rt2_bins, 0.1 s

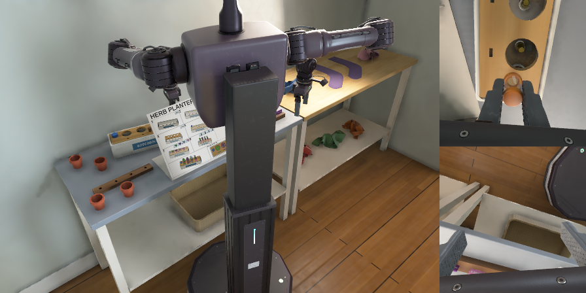R 278 -402 196, 0 0 -100, -70 72 0, 110. L 547 143 146, -1 0 -100, 99 11 -1, 20. Base. Camera -915 316 985, 78 -21 -59, -29 -96 -4

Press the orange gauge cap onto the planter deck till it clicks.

0 128 128 128 128 128 128 0 131 121 126 128 128 128 227 128 128 128
